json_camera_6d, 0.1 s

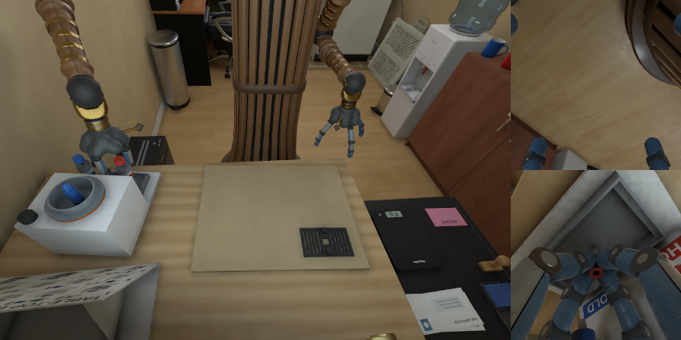R -464 17 804, -4 80 60, -2 60 -80, 10, tips 0 -14 179, 15 0 179, 0 16 180, -16 0 180. L 394 -150 1120, 7 64 76, -97 21 -9, 195, tips 0 110 179, 110 0 179, 0 -110 179, -110 0 179. Base. Camera 1492, 4 -65 -76
{"right": {"position": [-0.464, 0.017, 0.804], "rotation": [0.999, 0.044, 0.010, -0.019, 0.600, -0.800], "gripper": 0.010, "thumb": [0.000, -0.014, 0.179], "index": [0.015, 0.000, 0.179], "middle": [0.000, 0.016, 0.180], "ring": [-0.016, 0.000, 0.180]}, "left": {"position": [0.394, -0.150, 1.120], "rotation": [0.217, 0.736, -0.641, -0.974, 0.210, -0.088], "gripper": 0.195, "thumb": [0.000, 0.110, 0.179], "index": [0.110, 0.000, 0.179], "middle": [0.000, -0.110, 0.179], "ring": [-0.110, 0.000, 0.179]}, "base": [0.000, 0.000, 0.000]}

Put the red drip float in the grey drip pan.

{"right": {"position": [-0.464, 0.021, 0.802], "rotation": [0.999, 0.046, 0.014, -0.016, 0.595, -0.804], "gripper": 0.000, "thumb": [0.000, -0.009, 0.177], "index": [0.009, 0.000, 0.176], "middle": [0.000, 0.007, 0.175], "ring": [-0.009, 0.000, 0.176]}, "left": {"position": [0.394, -0.150, 1.120], "rotation": [0.217, 0.736, -0.642, -0.974, 0.209, -0.089], "gripper": 0.195, "thumb": [0.000, 0.110, 0.179], "index": [0.110, 0.000, 0.179], "middle": [0.000, -0.110, 0.179], "ring": [-0.110, 0.000, 0.179]}, "base": [0.000, 0.000, 0.000]}
